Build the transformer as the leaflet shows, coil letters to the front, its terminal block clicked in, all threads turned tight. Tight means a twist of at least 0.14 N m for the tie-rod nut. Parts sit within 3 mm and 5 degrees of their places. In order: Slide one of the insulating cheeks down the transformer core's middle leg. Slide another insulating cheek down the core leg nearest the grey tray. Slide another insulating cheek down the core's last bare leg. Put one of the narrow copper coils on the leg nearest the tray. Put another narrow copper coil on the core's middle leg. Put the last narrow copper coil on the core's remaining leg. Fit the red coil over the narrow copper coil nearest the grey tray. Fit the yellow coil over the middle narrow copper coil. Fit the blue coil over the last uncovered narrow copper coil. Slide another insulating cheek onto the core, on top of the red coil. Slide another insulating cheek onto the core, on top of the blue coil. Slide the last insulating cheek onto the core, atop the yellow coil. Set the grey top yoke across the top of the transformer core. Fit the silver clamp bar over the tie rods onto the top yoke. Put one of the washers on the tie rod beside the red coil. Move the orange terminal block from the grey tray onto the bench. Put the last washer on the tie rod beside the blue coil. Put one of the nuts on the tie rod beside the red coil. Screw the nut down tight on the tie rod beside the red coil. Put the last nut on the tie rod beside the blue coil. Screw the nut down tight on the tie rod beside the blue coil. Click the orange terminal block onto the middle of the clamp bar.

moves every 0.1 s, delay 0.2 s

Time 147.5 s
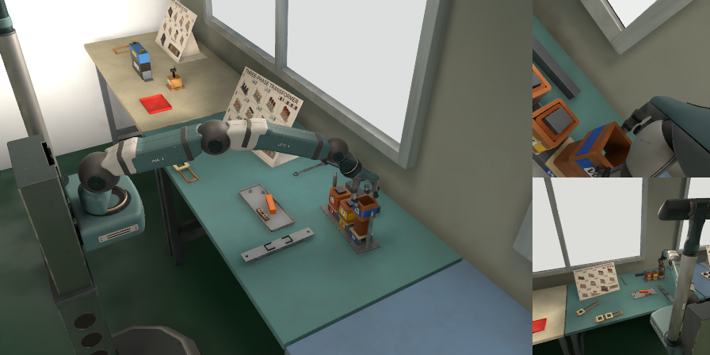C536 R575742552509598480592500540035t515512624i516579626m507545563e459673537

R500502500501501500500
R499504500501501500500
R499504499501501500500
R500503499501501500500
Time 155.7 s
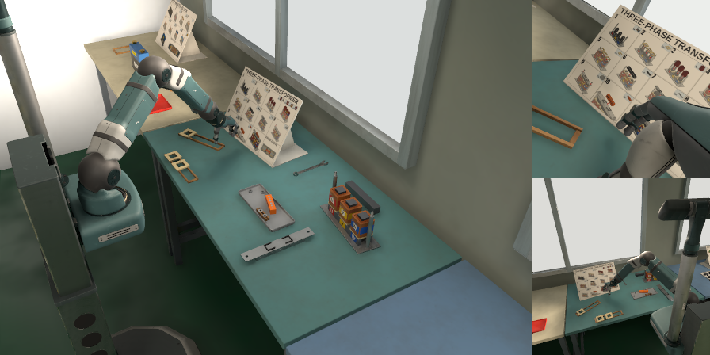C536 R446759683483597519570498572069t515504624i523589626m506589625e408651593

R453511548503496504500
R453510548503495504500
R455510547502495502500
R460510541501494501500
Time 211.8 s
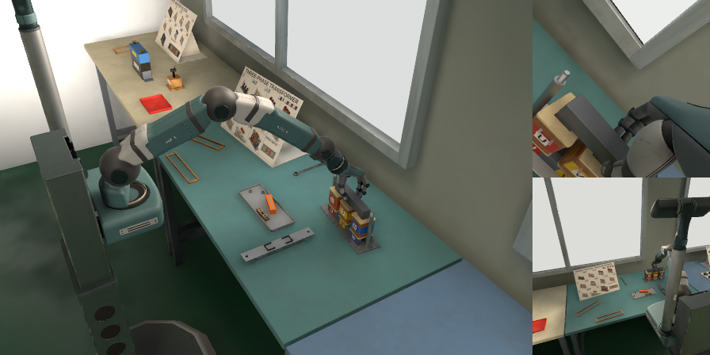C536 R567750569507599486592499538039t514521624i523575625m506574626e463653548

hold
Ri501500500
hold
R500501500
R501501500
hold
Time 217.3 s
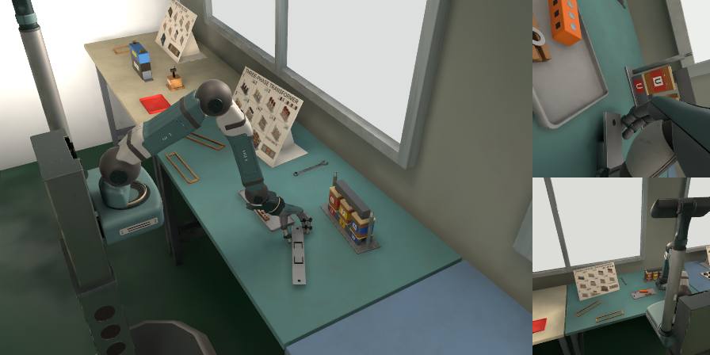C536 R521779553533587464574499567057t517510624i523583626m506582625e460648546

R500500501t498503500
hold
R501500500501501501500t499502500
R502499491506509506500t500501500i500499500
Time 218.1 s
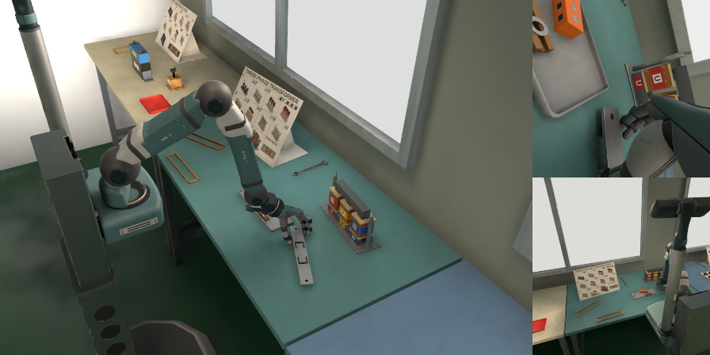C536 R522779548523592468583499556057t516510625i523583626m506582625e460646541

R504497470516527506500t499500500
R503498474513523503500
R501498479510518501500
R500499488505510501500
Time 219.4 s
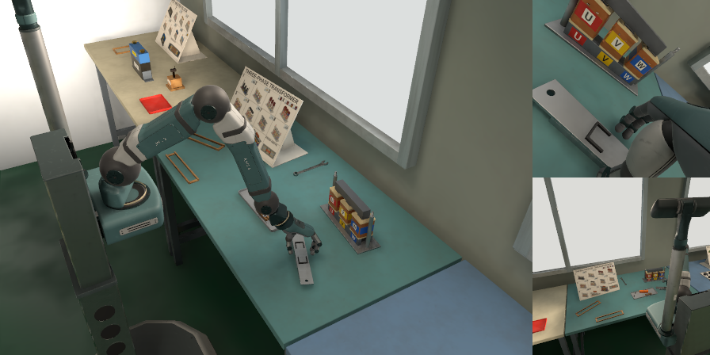C536 R523778533500600493600500506053t516513625i523582626m506582625e459644532

R498505497498497500500t500505500i500494500m500494500
R498504497498498500500t500511500i500488500m500488500
Rt500512500i500488500
R500500500t500503499i500499499m500499499
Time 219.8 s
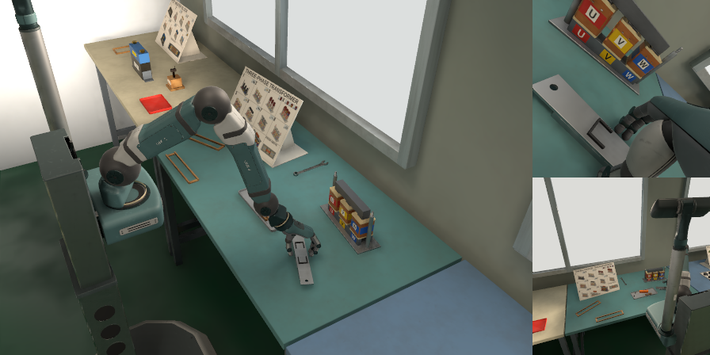C536 R523779532501600491600500509041t516518625i523575626m506575626e460645531

Rt500507498i500498499m500498498
Rt501516496i499494498m500494497
Rt501519495i499491498m500492497
Rm500492498
Rt502519495i499489498m500490497
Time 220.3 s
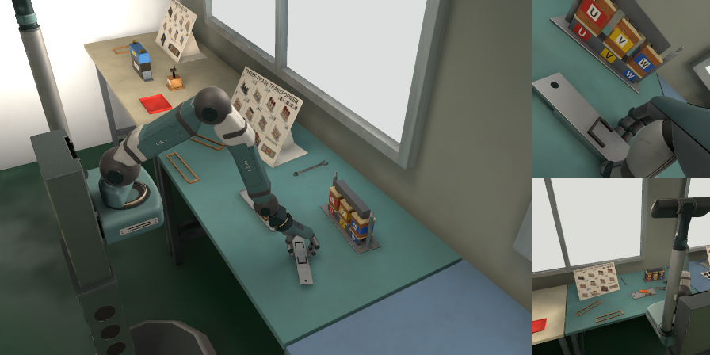C536 R522780532500600491600500509035t515523624i523572625m506573625e460645531

Rm500490498
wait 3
R504483503500499500500
R510466508500498500500
R519457516499496499500
R526454523499494499500
R531456527499493500500
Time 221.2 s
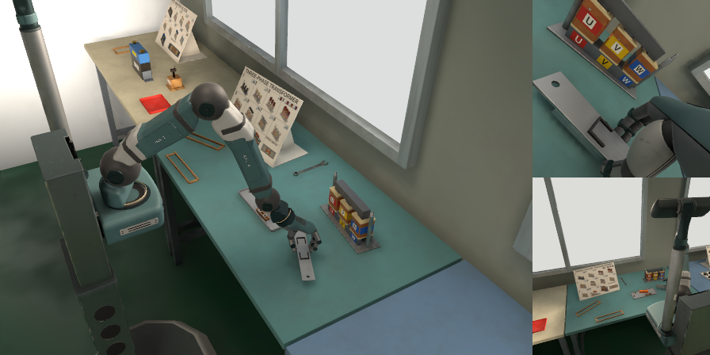C536 R525771534501600491599500511034t516522624i523572625m507572625e455639533

R533458528498492500500
R532460528498493500500
R533459529499493499500
R533460530499493499500
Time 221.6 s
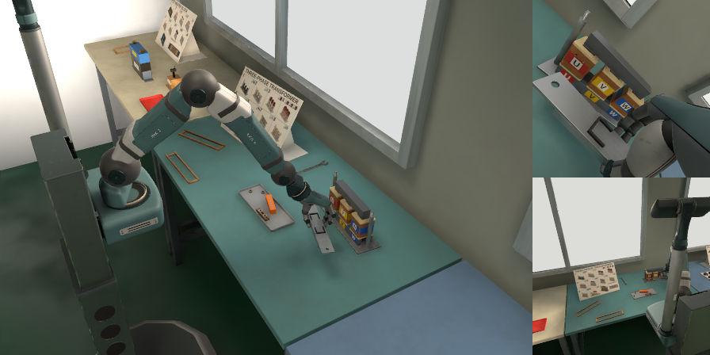C536 R539753545502599488598500522034t516522624i523572625m507572625e451635538

R533461529499494499500
R533465530499494499500
R533471530499494499500
R530489526499495499500
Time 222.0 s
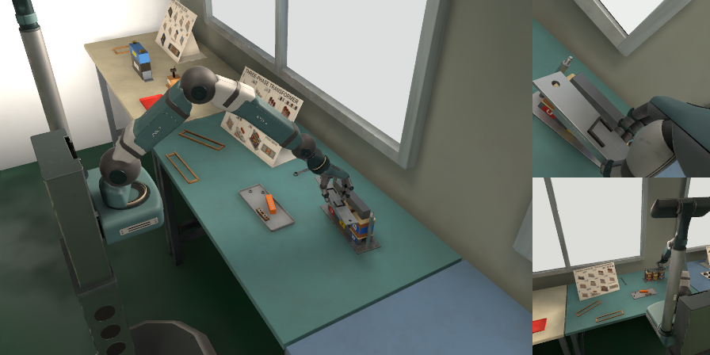C536 R554736557504599487595500531034t516522624i523572625m507572625e452637542

R525506521499496499500
R516516514
R507516508
R502509503
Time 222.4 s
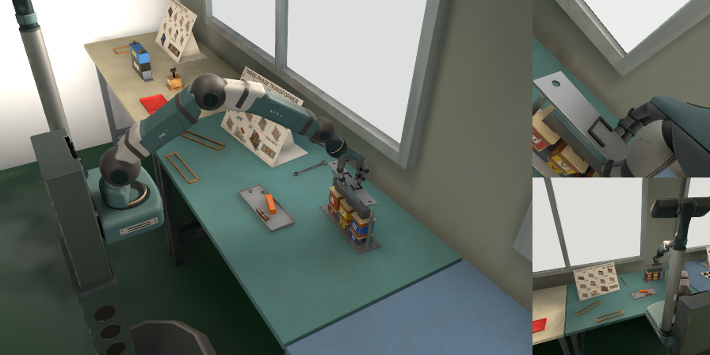C536 R565733567505599485593501537034t516522624i523572625m507572625e457644546

R500502501500500499500
hold
hold
hold
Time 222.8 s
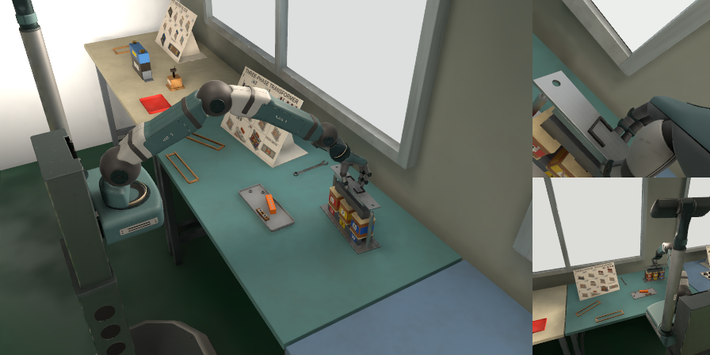C536 R567738569506599486593500538034t516522624i523572625m507572625e460648547

hold
R500499500
R500501500499499500500
R500503500499498500500
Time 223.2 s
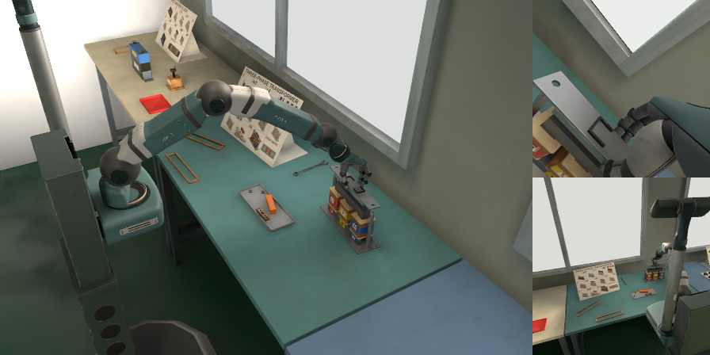C536 R567738569506599486592500538034t516522624i523572625m507572625e460648547

R500504500
R499504500
R499504500
R499504500
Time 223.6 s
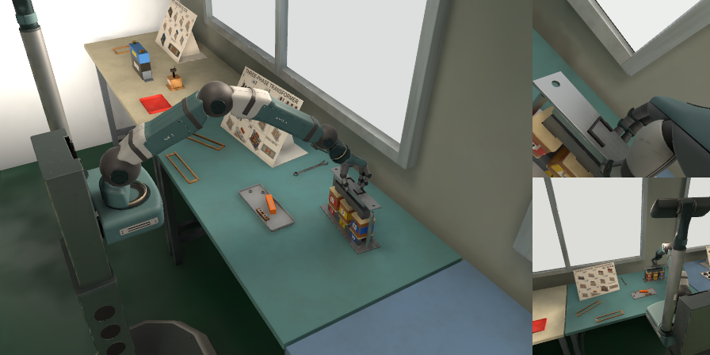C536 R567740569506599485592500539034t516522624i523572625m507572625e461649547

R500503500t500519496m499490497
R500503500
R500503500
R499503500
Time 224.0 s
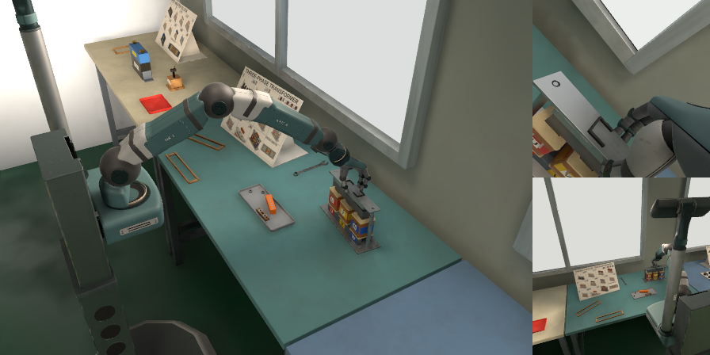C536 R567743569506599485592500539034t516522624i523572625m506572625e462650547

R499503500
R499504500
R500504500
R500504500
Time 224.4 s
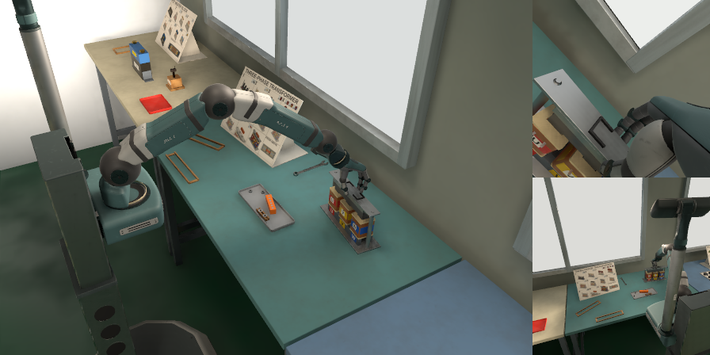C536 R567745569506599485592500539034t516522624i523572625m506572625e462651547

R500503499
R499502499
hold
hold
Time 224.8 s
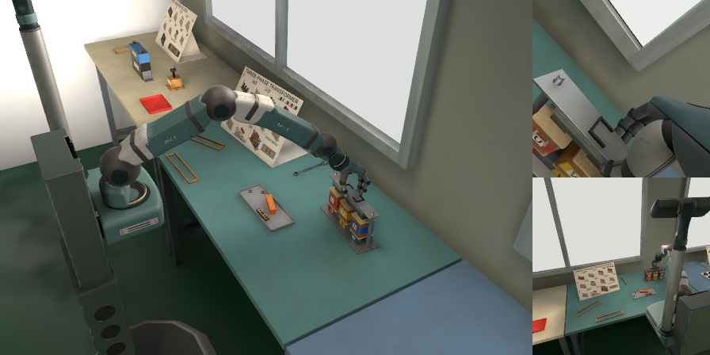C536 R567747569506599485592500539034t516522624i523572625m506572625e463652548

hold
R500501500t500510498i500495499m500495498
Rt500501500i500499500m500499500
Rt500498500i500502500m500502500
Rt500496500i500504500m500504500
Rt500493500i500507500m500507500
Ri500506500
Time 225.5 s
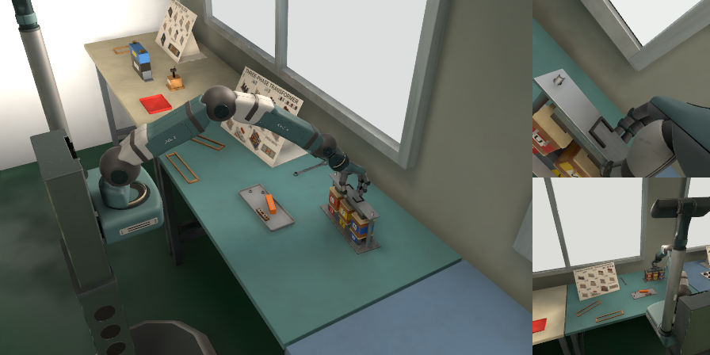C536 R567748569506599485592500539038t515520625i524573625m506573626e463652548

Rt500497500i500503500m500503500
hold
hold
hold
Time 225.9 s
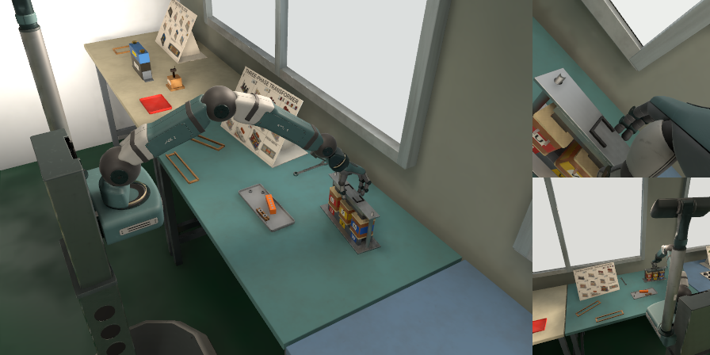C536 R567748569506599485592500539050t515514625i524579625m506579626e463652548

R501490500
R502482501500499500500
R509485504
R515495507
R514504506
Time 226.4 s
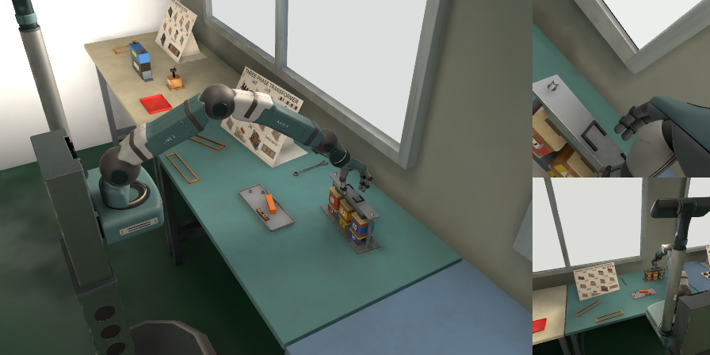C536 R569742570507599485592500540050t515514625i524579625m506579626e462652548

R508508504500499500500
R503505502
hold
Rt500501500
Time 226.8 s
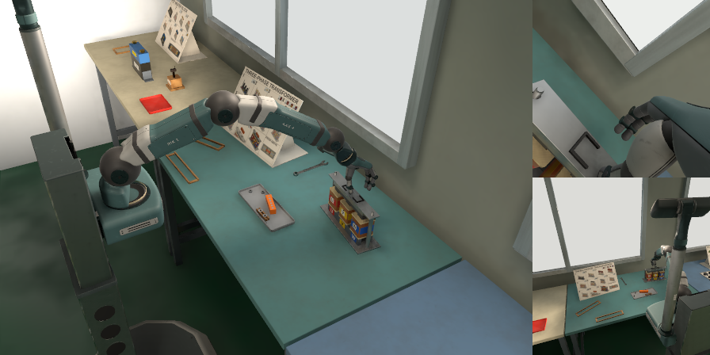C536 R573744572506599484591501541050t515514625i524579625m506579626e465657549

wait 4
Rt500502500
hold
hold
R501496500
R501491500
R500492500
R499496500t500499500
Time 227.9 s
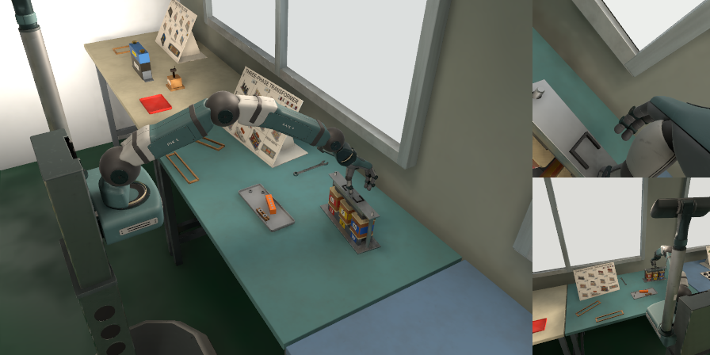C536 R573743572506599484591501541048t515515625i524579625m506579626e465656549

R500499500500500500500
hold
hold
Rt500497500i499504501m500495498
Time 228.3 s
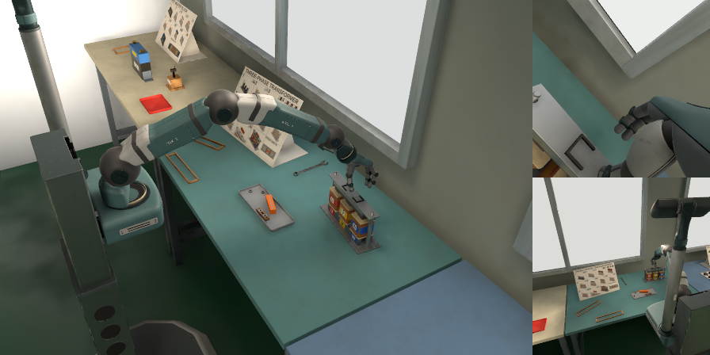C536 R573742572506599484591500541049t515515625i524579625m506579626e464656549

Rt500489501i497513501m499479487
Rt500480500i495519500m499467468
Rt500477498i494519498m500473459
Ri494514497m501486467
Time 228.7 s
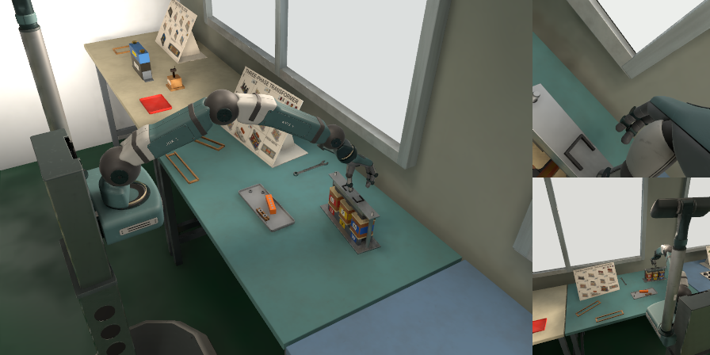C536 R573742572506599484591500541055t515505625i521592626m505557611e464656549

Rt500491498m501497481
Rm500499491
Ri500501500
Rm500500498
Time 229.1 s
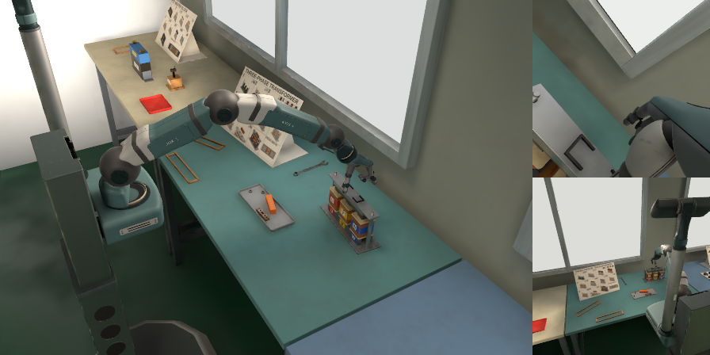C536 R573742572506599484591500541071t515489623i515605624m506544577e464656549

R496500500
R483498501502502500500
R467497502505505500500
R452503502507508501500
